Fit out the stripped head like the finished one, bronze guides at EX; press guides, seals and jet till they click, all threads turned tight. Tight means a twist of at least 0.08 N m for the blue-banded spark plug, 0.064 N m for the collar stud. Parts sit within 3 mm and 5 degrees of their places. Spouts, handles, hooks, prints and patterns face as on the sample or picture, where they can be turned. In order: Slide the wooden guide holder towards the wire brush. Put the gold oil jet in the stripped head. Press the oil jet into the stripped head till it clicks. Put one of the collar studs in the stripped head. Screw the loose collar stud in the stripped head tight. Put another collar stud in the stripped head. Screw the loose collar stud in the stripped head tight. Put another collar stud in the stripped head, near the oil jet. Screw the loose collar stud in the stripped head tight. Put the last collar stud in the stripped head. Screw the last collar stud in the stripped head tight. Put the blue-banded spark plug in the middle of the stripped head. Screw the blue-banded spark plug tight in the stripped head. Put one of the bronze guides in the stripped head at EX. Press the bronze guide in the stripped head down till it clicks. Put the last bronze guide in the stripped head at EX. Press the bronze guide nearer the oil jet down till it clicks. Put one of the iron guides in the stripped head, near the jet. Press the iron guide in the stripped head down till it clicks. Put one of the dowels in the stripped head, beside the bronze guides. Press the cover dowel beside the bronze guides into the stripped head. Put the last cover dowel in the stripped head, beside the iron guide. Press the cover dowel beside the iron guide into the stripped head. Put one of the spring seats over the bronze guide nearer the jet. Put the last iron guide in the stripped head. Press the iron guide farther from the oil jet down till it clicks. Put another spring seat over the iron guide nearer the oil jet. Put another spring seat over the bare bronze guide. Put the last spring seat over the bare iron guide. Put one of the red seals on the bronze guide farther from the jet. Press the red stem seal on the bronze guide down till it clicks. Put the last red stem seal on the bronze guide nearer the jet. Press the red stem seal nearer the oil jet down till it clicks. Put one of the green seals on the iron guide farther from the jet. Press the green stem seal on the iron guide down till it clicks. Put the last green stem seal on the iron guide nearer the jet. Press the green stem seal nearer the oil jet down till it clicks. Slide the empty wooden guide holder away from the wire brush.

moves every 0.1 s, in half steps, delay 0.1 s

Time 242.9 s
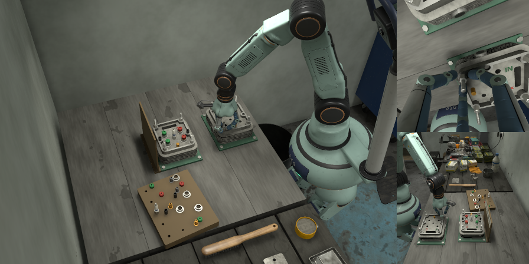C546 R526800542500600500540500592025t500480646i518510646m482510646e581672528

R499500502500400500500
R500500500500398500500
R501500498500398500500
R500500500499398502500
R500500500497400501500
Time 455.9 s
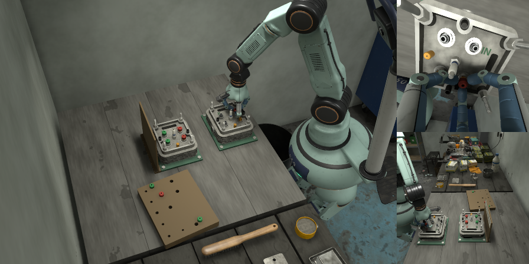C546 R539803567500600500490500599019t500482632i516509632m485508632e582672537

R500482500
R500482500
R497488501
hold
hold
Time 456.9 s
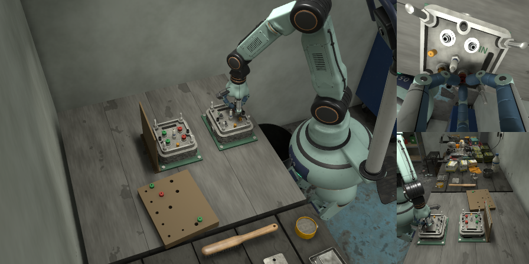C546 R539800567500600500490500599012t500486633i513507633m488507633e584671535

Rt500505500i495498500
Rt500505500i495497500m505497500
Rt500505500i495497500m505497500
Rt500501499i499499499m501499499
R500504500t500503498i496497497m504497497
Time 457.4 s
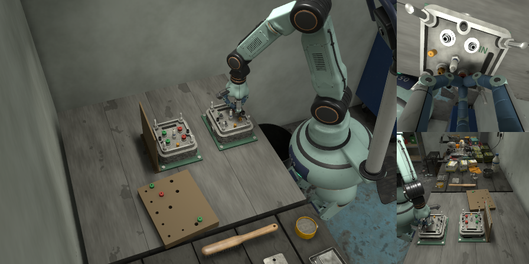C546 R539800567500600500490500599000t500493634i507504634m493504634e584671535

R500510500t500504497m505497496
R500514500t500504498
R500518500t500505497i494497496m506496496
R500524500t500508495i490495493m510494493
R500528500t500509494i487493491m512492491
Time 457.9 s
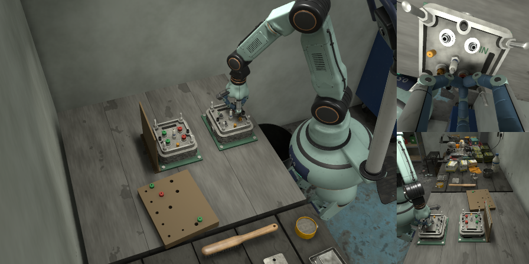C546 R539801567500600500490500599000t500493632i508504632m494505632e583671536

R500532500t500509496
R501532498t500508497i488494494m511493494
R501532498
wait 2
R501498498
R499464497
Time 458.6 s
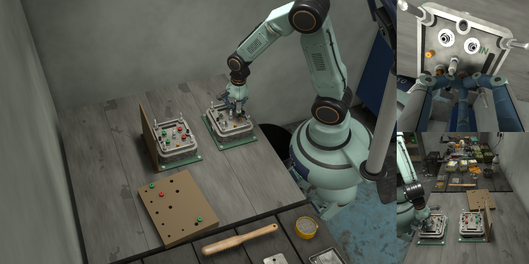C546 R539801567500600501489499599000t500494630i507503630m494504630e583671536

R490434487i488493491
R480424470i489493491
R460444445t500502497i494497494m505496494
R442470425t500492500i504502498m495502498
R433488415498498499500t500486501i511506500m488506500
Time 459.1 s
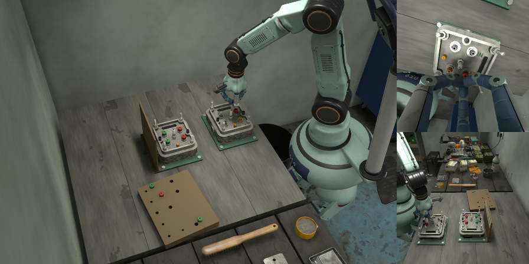C546 R534787560500600501490499599000t500494632i506504633m495504633e592668530

R434498413t500486501i511507501m488506501
R432500410499498502500
R432500410499496502500
R432502410i502501500
R433504409497498501500
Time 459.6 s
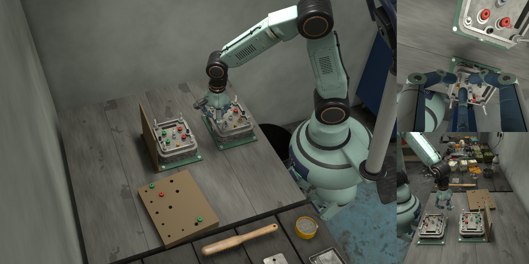C546 R516785536500600501487499599025t500479632i517510633m483510633e584670526

R434502411497496501500
R434502411
R432504412499498502500
R432506412499496502500
R434508411
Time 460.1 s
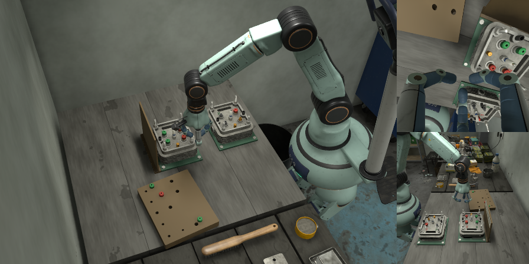C546 R498786512500600501485499599026t500478632i518511633m482510633e571678520

R432508410498498499500
R432510412498496499500
R434514413
R437524416499498502500
R441538422499496502500
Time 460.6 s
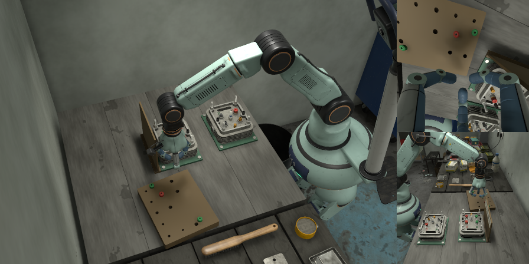C546 R479788487501600500482500598026t500478632i518511633m482510633e555692510

R455562439
R472582463499498502500
R485574483
R494554493
R499528497
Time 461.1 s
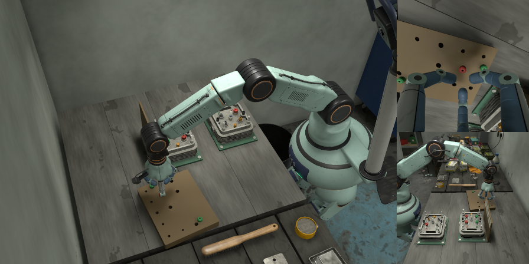C546 R469804473501600501480499598026t500478632i518511633m482510633e543710501

R500510500
hold
hold
R502516501
R502534501
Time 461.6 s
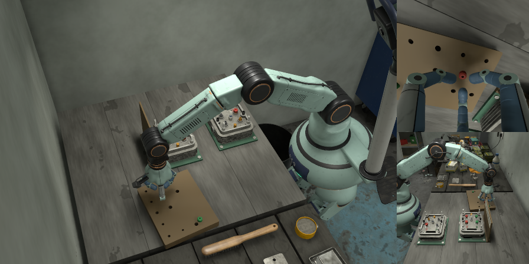C546 R468808472500600500480500598026t500478632i518511633m482510633e542711501

R502534501
R502526501
R500516500
hold
hold
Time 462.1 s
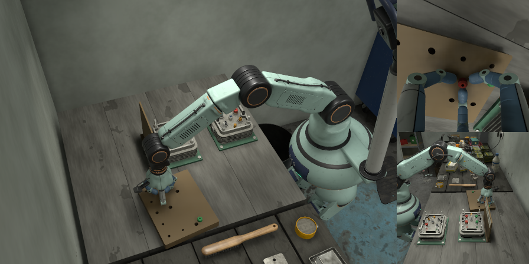C546 R469815472500600500480500598026t500479632i518510632m482510632e541714500

Rt500506500i496498500m504498500
hold
Rm504498500
Rt500504500i496498500m504498500
Ri496498500m504498500
Rt500501500m502499500
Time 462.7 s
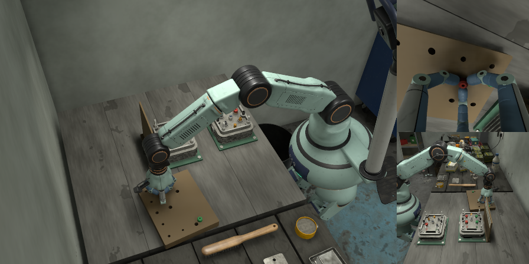C546 R468815472500600500480500598016t500485632i514508632m486508632e541714500

Rt500500499i498499498m502498498
Rt500503497i495497496m506497496
Rt500506496i492495494m508495494
Ri493496495
Rt500505497
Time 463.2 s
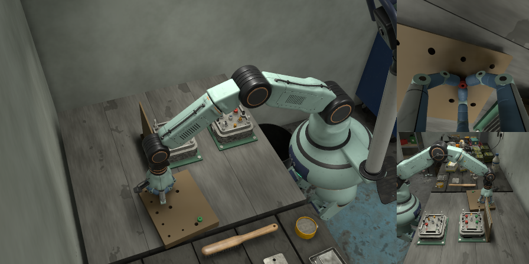C546 R469815472500600500480500598012t500486631i512507631m488507632e541714500

hold
hold
R499474502
R501446503
R506418507500502500500
R512402513500506500500
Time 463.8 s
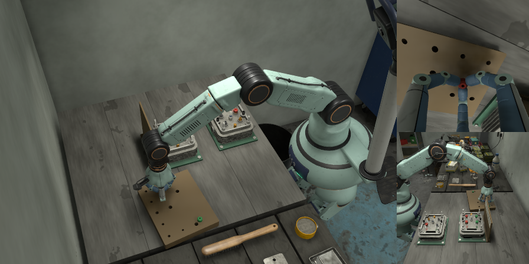C546 R469810473500600500480500598012t500486631i512507631m488507631e542711501

R526404527500510500500
R540418546500512500500
R555446563501512498500
R567468574501512498500
R571484580500514500500
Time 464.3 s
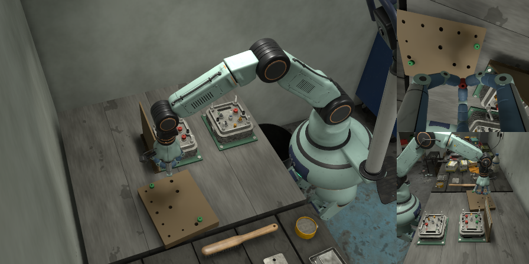C546 R478787483500600500489500599012t500486631i512507631m488507631e554693508

R574490584501514498500
R574492584501514498500
R572494583501512498500
R572494583501512498500
R572494583501514498500
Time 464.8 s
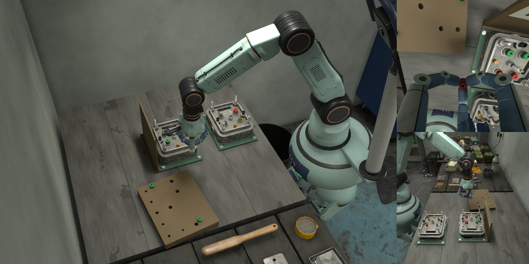C546 R498784506500600499501501600012t500486631i512507631m488507631e571677519

R573496581501514498500
R573498581503512499500
R572498583503512499500
R574500584501514498500
R573500581500514500500
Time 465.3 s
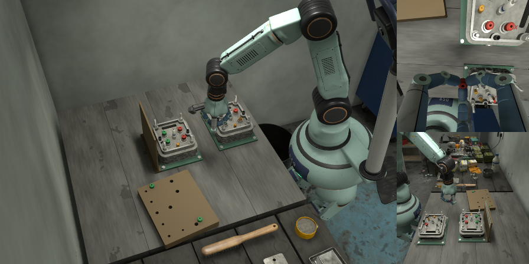C546 R518783529500600500514500599012t500486631i512507631m488507631e588669525

R572502583503512499500
R572508583503510499500
R568522579501506498500
R553546562501504498500
R536568540
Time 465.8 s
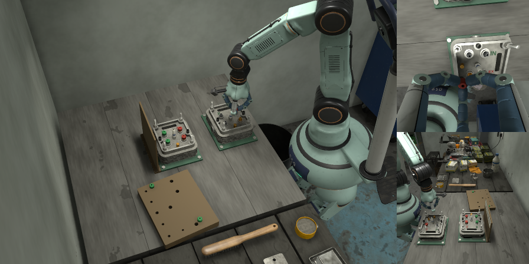C546 R539786551500600499524501597012t500486631i512507631m488507631e598666526

R516568519
R504552506
R500528500
R500508500
hold
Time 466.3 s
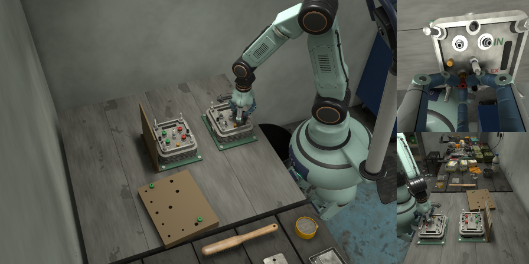C546 R543801556500600499525500597012t500486631i512507631m488507631e588669531

hold
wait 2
R498504499502500501500
R498506499504500501500
R500506500
R500506500
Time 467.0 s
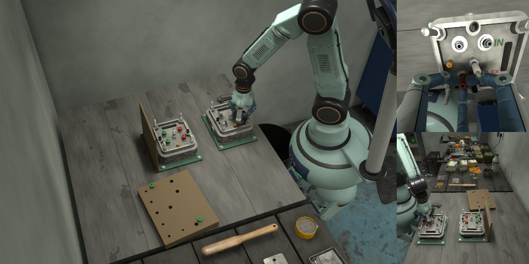C546 R543801556500600501525499597012t500486631i512507631m488507631e588669531

R500506500
R500506500m506495496
R500506500
R500506500
hold
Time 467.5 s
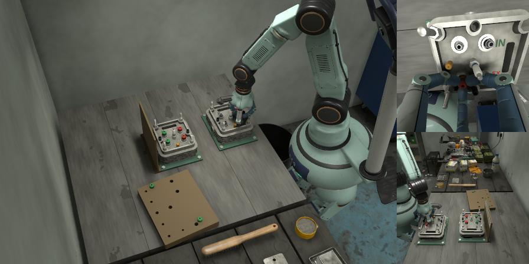C546 R543803556500600501525499597012t500486631i512507631m488506631e587669531

R500502500
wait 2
Rt500503498i495497497m505496496
Rt500501499i498499499m502499499
Rt500499500i501501500m499501500
Rt500497500i503502500m497502500
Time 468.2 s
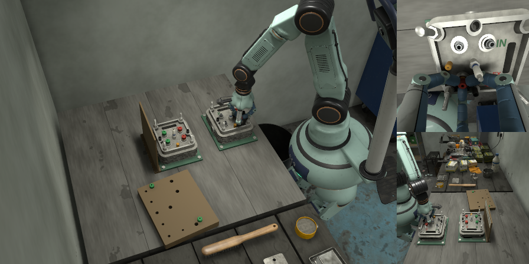C546 R543804556500600501525499597012t500485631i512507631m487506632e586670532

Rm498501500
hold
R500498500m499501500
R500492500t500499501i501500501
R500484500m499501501
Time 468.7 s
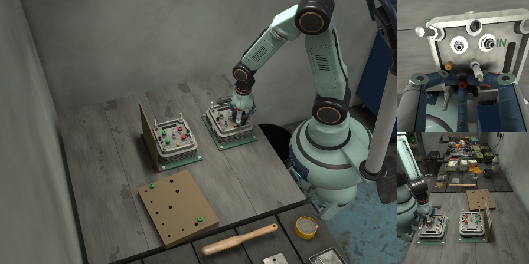C546 R543803556500600501525499597018t500483631i515509631m485508632e586670531

R500482500498500499500t500499501i501501501m499501501
R500484500
R500492500498500499500
hold
hold
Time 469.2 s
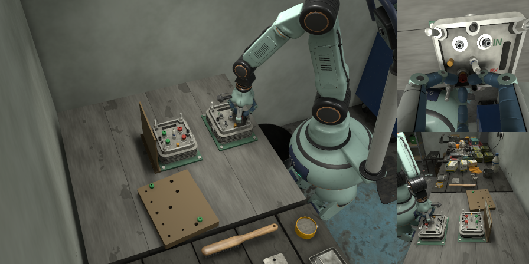C546 R543800556500600500525500597021t500482632i516510632m484509633e589668530

Rt500505500i497498500m504498500
hold
Rt500505500i496497500m504498500
Rt500504500i496498500m505497500
Rt500504500i496498500
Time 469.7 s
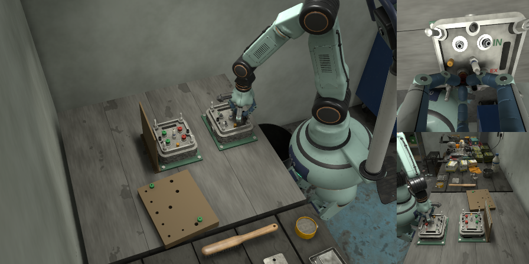C546 R543800556500600500525500597012t500487632i513507632m488507633e589669530

Rt500504500i496498500m505497500
Rt500504500i496497500m505497500
Rt500504500i496497500m505497500
Rt500505500i496497500
R500504500i496498500m503498499
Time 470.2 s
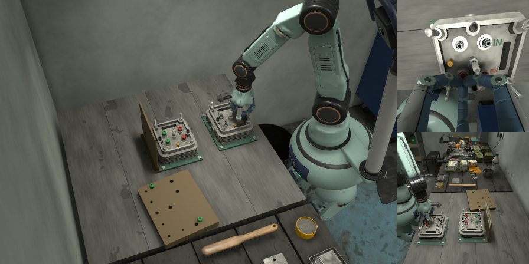C546 R543800556500600500525500597000t500492633i508504633m493504634e589669530

R500510500t500503498i497498498m504497497
R500514500t500503497i496498497m506496496
R500518500t500504497i494497496m507496496
R500524500t500507496i490494493m511494493
R500528500t500509495i488493492m513493491
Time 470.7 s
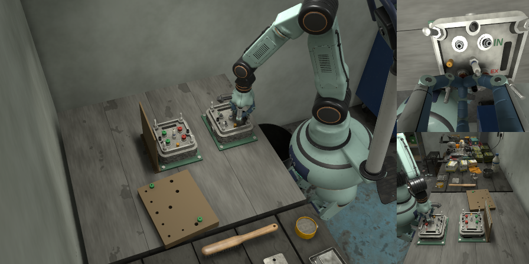C546 R543801556500600500525500597000t500494632i507504632m494503632e588669531

R498532499
R498534499
Rm513493493
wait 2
R498500499
R496468499
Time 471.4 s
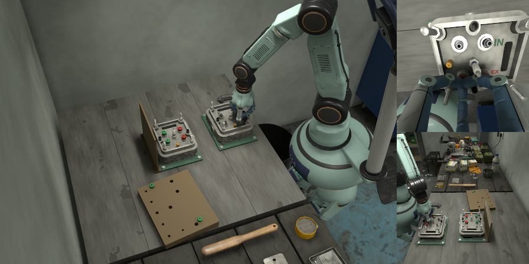C546 R543801556499600500525500597000t500494630i507504630m493504630e588669531

R488436491
R480420479
R459434462t500502497i494496494m507496494
R435452446t500492500i504502498m496502498
R425470435498498499500t500486501i511506500m488506500
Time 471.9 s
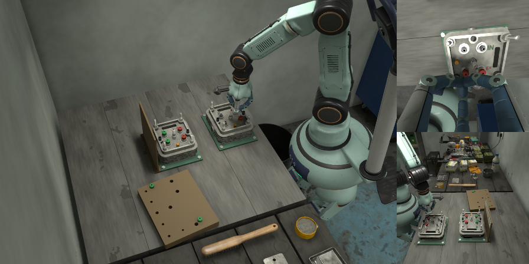C546 R538786552500600500525500597000t500494632i506504633m494504633e598666527

R422480432t500487501i511507500m488507500
R422484430500498500500m490506501
R422486430
R422486430497498501500m498501501
R422484432497496501500
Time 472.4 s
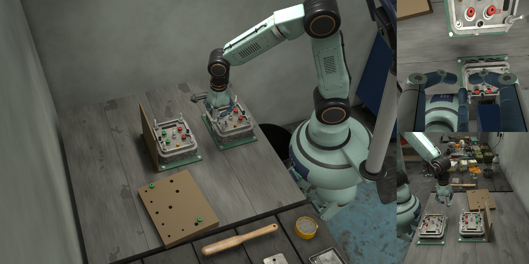C546 R517780533501600501524499597025t500480632i517510632m482510632e588669526

R422484432
R422486430
R424486431499498502500
R424484433
R422484432
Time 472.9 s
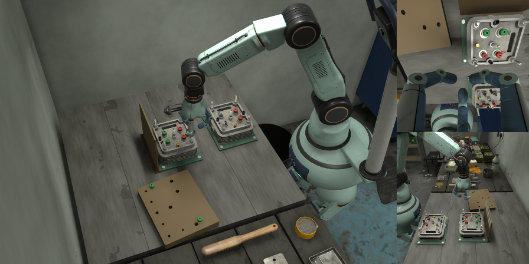C546 R496775514500600500521500598026t500479632i518511632m482511633e573676521

R422486432500498500500
R422486430
R422488430497498501500
R425496433
R428510439499498502500
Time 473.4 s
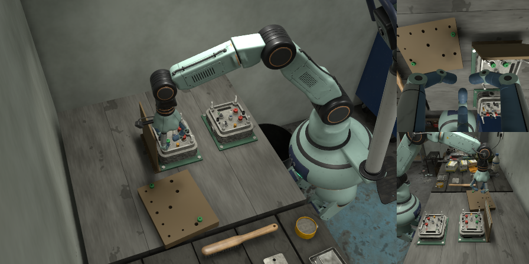C546 R474771495501600500520500598026t500479632i518511632m482511633e556690513

R442540451
R460570465499498502500
R475588477
R486598488499498502500
R493600495
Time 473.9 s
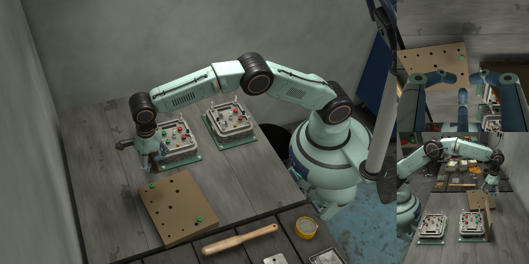C546 R460784482501600500518500598026t500479632i518511632m482510633e542709506

R498596499
R500576500
R502552501
R502526501
hold
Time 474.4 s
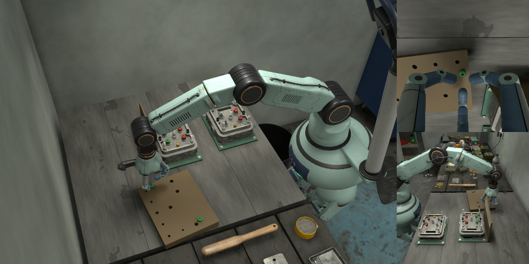C546 R459807482500600500518500598026t500479632i518511632m482510633e538717505

R500500500
hold
R500502500
R500518500
R500532500
R500534500
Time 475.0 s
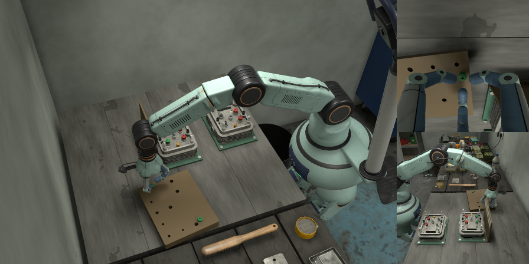C546 R459810482500600500518500598026t500479632i518511632m482510633e537718505

R500528500
R500516500
R500504500
hold
Rt500505500i496498500m504498500
hold
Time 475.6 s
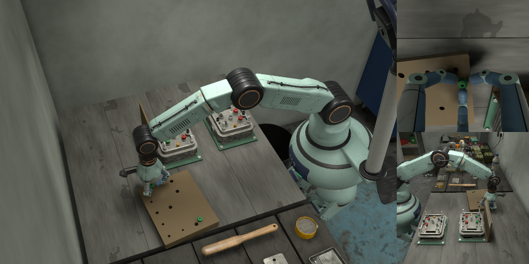C546 R459815482500600500518500598026t500479632i518511632m482510632e536720504

Rt500505500i496498500m504498500
Rt500504500i496497500m504498500
Rm504498500
Rt500501500i497497500m502499500
Rt500500499i498499498m502498498
